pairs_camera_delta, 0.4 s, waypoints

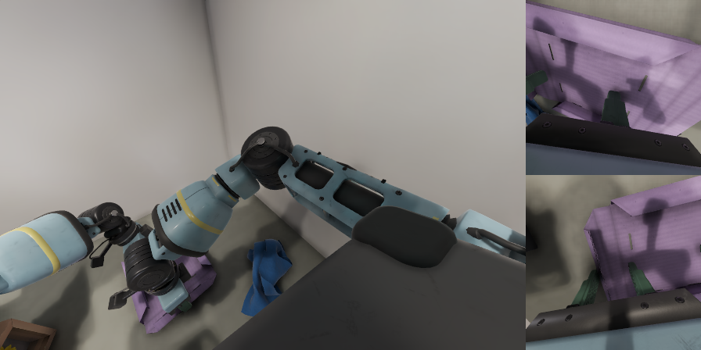R -219 325 470, 0 76 65, -69 -47 55, 53. L -332 260 571, 40 71 58, -62 -26 74, 0. Base. Camera 583, 0 -76 -65

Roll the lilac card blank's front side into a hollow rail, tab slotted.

R: position x=-19 y=-11 z=+19 rotation rx=+3.9 ry=-2.6 rz=+2.9 grip=-3 | L: position x=+3 y=+14 z=+10 rotation rx=-0.3 ry=+0.4 rz=+0.0 grip=+1 | base forward=+0 left=+0 turn_left=+0.0
